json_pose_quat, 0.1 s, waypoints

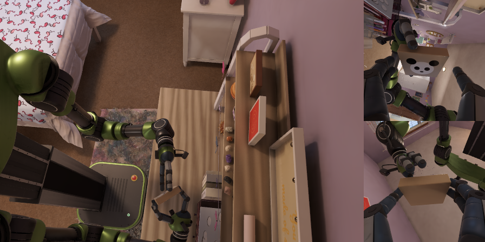R 482 -59 540, -45 68 58, -80 -60 9, 84, tips 0 -49 145, 12 51 146, -12 51 146. L 479 -27 572, 13 -98 -11, 18 -9 98, 118, tips 0 68 146, 12 -67 147, -12 -67 146. Camera 540 -133 1539, -3 35 -94, 100 9 0
{"right": {"position": [0.482, -0.059, 0.540], "rotation": [0.378, -0.392, 0.239, 0.804], "gripper": 0.084, "thumb": [0.000, -0.049, 0.145], "index": [0.012, 0.051, 0.146], "middle": [-0.012, 0.051, 0.146]}, "left": {"position": [0.479, -0.027, 0.572], "rotation": [0.666, 0.738, 0.113, -0.011], "gripper": 0.118, "thumb": [0.000, 0.068, 0.146], "index": [0.012, -0.067, 0.147], "middle": [-0.012, -0.067, 0.146]}}

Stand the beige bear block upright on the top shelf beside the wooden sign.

{"right": {"rotation": [0.377, -0.391, 0.246, 0.803], "gripper": 0.069, "thumb": [0.000, -0.021, 0.141], "index": [0.012, 0.026, 0.145], "middle": [-0.012, 0.026, 0.144]}, "left": {"position": [0.481, -0.045, 0.570], "rotation": [0.663, 0.739, 0.115, -0.008], "thumb": [0.000, 0.068, 0.145], "index": [0.012, -0.067, 0.146]}}
